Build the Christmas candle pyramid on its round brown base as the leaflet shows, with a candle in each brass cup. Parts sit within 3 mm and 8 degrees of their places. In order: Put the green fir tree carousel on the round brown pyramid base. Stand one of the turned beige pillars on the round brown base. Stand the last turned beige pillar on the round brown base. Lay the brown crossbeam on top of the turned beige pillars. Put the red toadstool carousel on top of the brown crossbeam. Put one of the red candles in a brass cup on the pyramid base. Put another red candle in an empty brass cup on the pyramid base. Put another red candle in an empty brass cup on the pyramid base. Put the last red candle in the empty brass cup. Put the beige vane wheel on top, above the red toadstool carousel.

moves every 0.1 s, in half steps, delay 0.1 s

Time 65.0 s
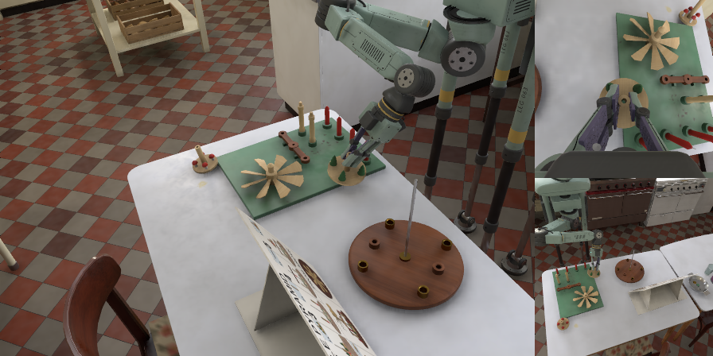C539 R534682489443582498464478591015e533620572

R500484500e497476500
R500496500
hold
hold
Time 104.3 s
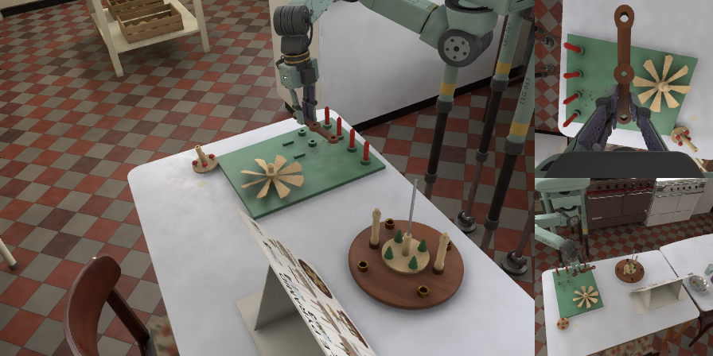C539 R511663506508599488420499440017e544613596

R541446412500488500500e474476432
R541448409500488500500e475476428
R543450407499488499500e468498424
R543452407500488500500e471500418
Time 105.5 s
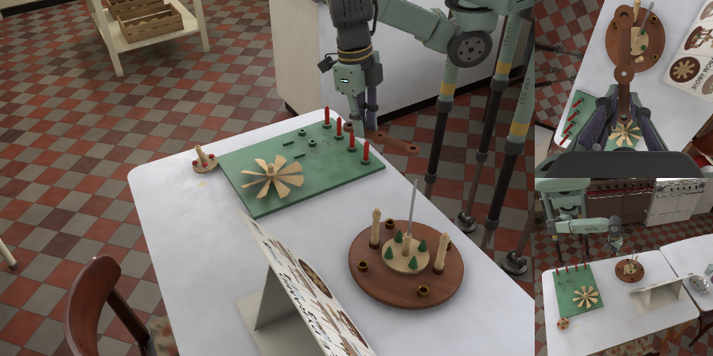C539 R538636448511599492438501422017e538600540

R547492403499488501500
R543508407497490500500
R530526432497492500500
R516534463499494501500
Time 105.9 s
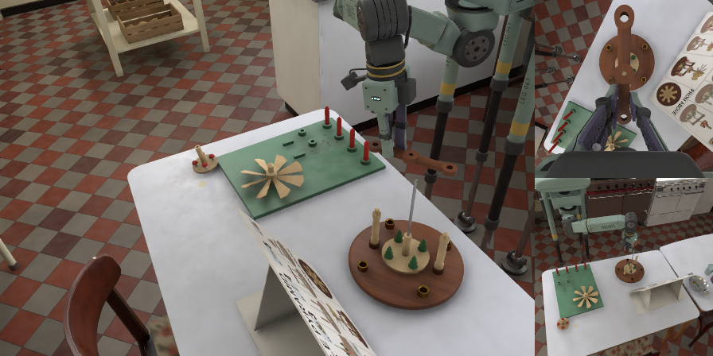C539 R548638429512599493444500417017e542602521

R505524486
R501510496500498500500
hold
hold
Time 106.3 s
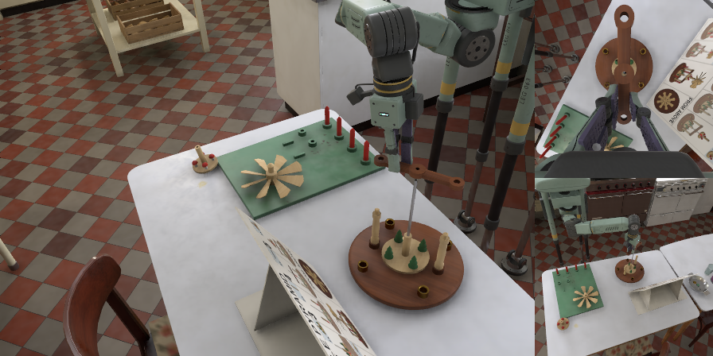C539 R548640428511599493445500416017e542603520

R499510501
R499518501
R499522499
R499522499
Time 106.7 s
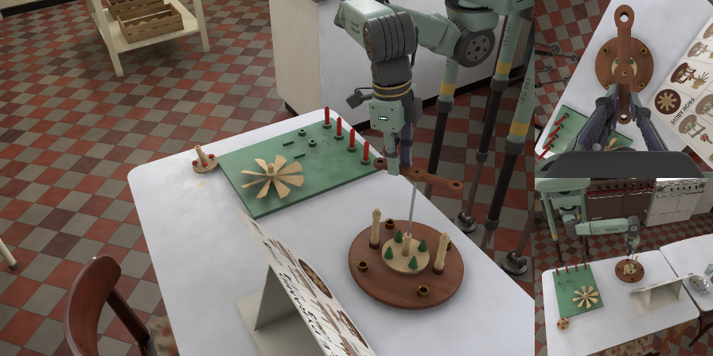C539 R548644428511599493445500416017e541604520

R500532500501500499500
R499544501
R499556501500500500500
R499564501
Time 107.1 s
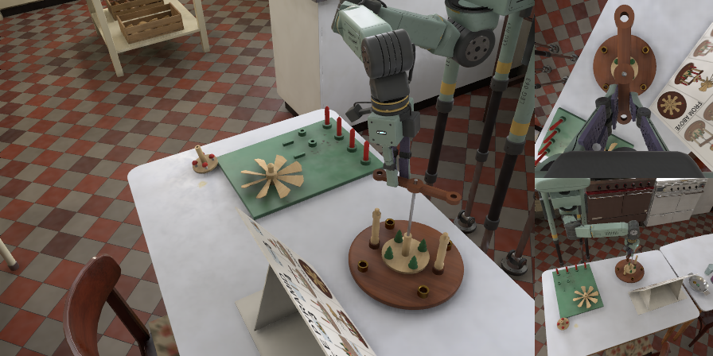C539 R548652428512599493445501416017e539608521

R499566501
R500568500
R500560500
R501552501
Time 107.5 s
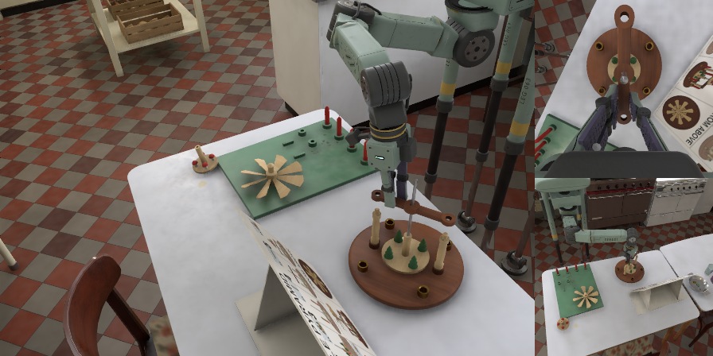C539 R548666428512599493445501416017e536614522

R499536501
R499526501
R499522501
R499520501
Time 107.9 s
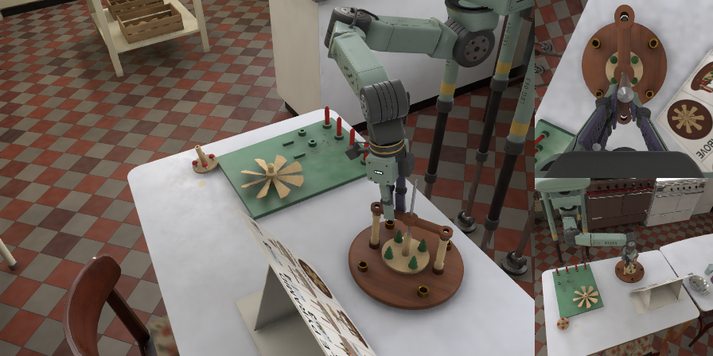C539 R548673428512599493445500416017e535617523

R500512500
hold
hold
R499500501500500500515
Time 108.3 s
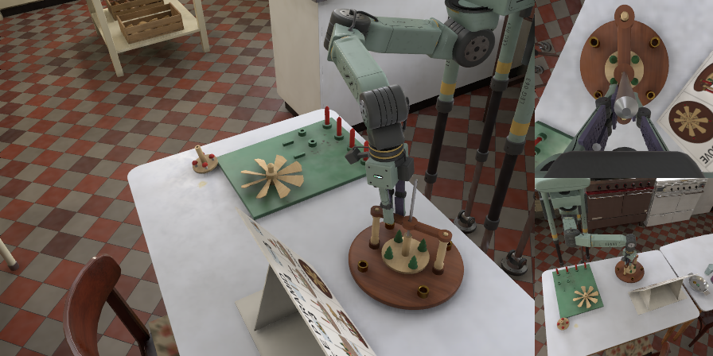C539 R548675428512599493445500416017e535618522

hold
R500500500
hold
hold
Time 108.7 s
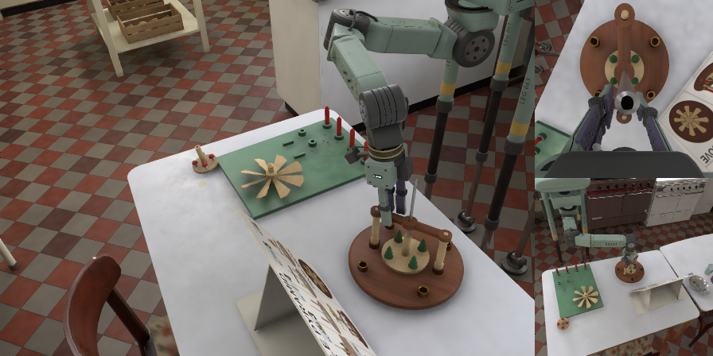C539 R548675428512599493445500416032e535618523

hold
R497468503500500500504
R489436509500504500500
R469422526500514497500
R450428543497526494500e494476550
